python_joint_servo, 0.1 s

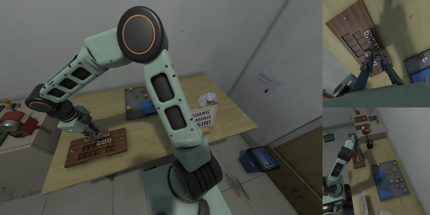R joints -11 37 57 102 -41 65 7, 338 364 94, 7 -8 -99, 97 -22 8, 21. Torso joints 220. Base. Camera -5 113 603, 63 -18 -76, -28 -96 0
arm.servo_j([-0.194, 0.653, 1.002, 1.785, -0.713, 1.131, 0.123])
arm.gripper.move(0.021)
torso.move(0.220)
base.move(0.000, 0.000, 0.000)

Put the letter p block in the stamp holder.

arm.servo_j([-0.270, 0.695, 1.026, 1.755, -0.747, 1.164, 0.015])
arm.gripper.move(0.000)
